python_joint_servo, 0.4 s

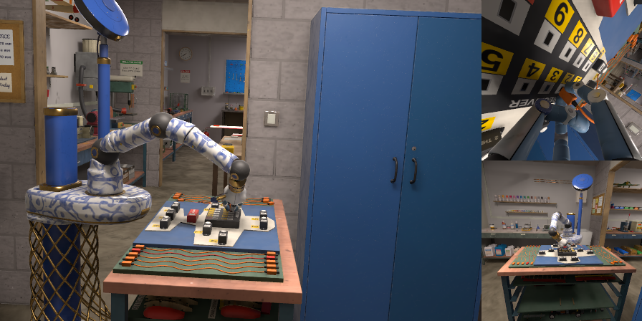R joints 17 62 26 66 14 77 -117, 575 116 77, -31 59 -75, -26 70 66, 23, tips 0 29 102, 15 5 149, -12 5 148. Torso joints 574. Base. Camera 1224 -1565 555, -34 93 -15, 93 35 4
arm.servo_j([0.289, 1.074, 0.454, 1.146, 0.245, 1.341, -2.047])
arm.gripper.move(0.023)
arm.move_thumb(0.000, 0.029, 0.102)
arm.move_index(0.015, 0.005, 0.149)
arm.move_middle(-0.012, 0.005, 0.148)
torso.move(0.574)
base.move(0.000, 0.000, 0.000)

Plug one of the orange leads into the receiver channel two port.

arm.servo_j([0.287, 1.073, 0.454, 1.150, 0.244, 1.337, -2.046])
arm.gripper.move(0.031)
arm.move_index(0.022, 0.009, 0.149)
arm.move_middle(-0.018, 0.009, 0.148)
